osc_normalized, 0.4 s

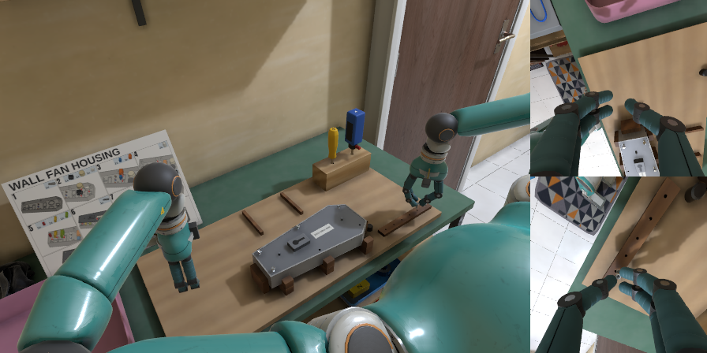R 363 -316 67, 3 2 -100, 82 57 4, 2, tips 0 -11 145, 12 9 147, -12 7 146. L 415 337 175, 0 0 -100, 95 -30 0, 16, tips 0 17 146, 12 -16 147, -12 -15 146. Base. Camera -51 397 736, 70 -38 -60, -53 -85 -7

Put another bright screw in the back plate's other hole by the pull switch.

[0.031, 0.440, 0.189, 0.000, 0.000, 0.000, 0.99, 0.000, 0.000, 0.000, 0.000, 0.000, 0.000, 0.000, 0.000, 0.000, 0.000, 0.000, 0.000, 0.000, 0.000, 0.000, 0.74, 0.000, 0.000, 0.000, 0.000, 0.000, 0.000, 0.000, 0.000, 0.000, 0.000, 0.000, 0.000]
